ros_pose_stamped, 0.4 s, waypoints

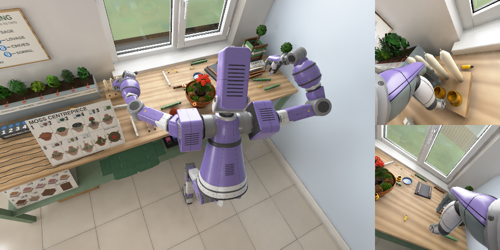R 423 -371 1156, 1 0 -100, 99 14 1, 22, tips 15 21 124, 15 73 125, 6 43 74, -10 40 66. L 615 564 846, 0 0 -100, -51 -86 0, 41, tips 15 -19 125, 24 -74 126, 6 -75 125, -10 -40 66. Base. Camera -399 343 1947, 51 -16 -84, -16 -98 9
right_pose: {position: {x: 0.4229, y: -0.3712, z: 1.1561}, orientation: {x: 0.654, y: 0.756, z: 0.001, w: 0.004}}
right_gripper: {position: 0.0223}
right_thumb: {thumb_x: 0.0150, thumb_y: 0.0208, thumb_z: 0.1243}
right_index: {index_x: 0.0149, index_y: 0.0727, index_z: 0.1252}
right_middle: {middle_x: 0.0061, middle_y: 0.0434, middle_z: 0.0739}
right_ring: {ring_x: -0.0097, ring_y: 0.0400, ring_z: 0.0656}
left_pose: {position: {x: 0.6145, y: 0.5640, z: 0.8464}, orientation: {x: 0.965, y: -0.263, z: 0.000, w: 0.000}}
left_gripper: {position: 0.0406}
left_thumb: {thumb_x: 0.0151, thumb_y: -0.0189, thumb_z: 0.1248}
left_index: {index_x: 0.0240, index_y: -0.0744, index_z: 0.1255}
left_middle: {middle_x: 0.0057, middle_y: -0.0746, middle_z: 0.1252}
left_ring: {ring_x: -0.0099, ring_y: -0.0405, ring_z: 0.0659}
base: {forward: 0.0000, left: 0.0000, turn_left: 0.000}

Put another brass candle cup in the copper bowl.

right_pose: {position: {x: 0.4232, y: -0.3713, z: 1.1560}, orientation: {x: 0.654, y: 0.756, z: -0.001, w: 0.000}}
right_gripper: {position: 0.0218}
right_thumb: {thumb_x: 0.0155, thumb_y: 0.0212, thumb_z: 0.1243}
right_index: {index_x: 0.0155, index_y: 0.0722, index_z: 0.1251}
right_middle: {middle_x: 0.0057, middle_y: 0.0434, middle_z: 0.0738}
right_ring: {ring_x: -0.0097, ring_y: 0.0404, ring_z: 0.0649}
left_pose: {position: {x: 0.6146, y: 0.5636, z: 0.8467}, orientation: {x: 0.965, y: -0.263, z: 0.001, w: 0.000}}
left_gripper: {position: 0.0336}
left_thumb: {thumb_x: 0.0151, thumb_y: -0.0239, thumb_z: 0.1248}
left_index: {index_x: 0.0240, index_y: -0.0699, index_z: 0.1255}
left_middle: {middle_x: 0.0067, middle_y: -0.0706, middle_z: 0.1252}
left_ring: {ring_x: -0.0099, ring_y: -0.0404, ring_z: 0.0660}
base: {forward: 0.0000, left: -0.0002, turn_left: 0.000}
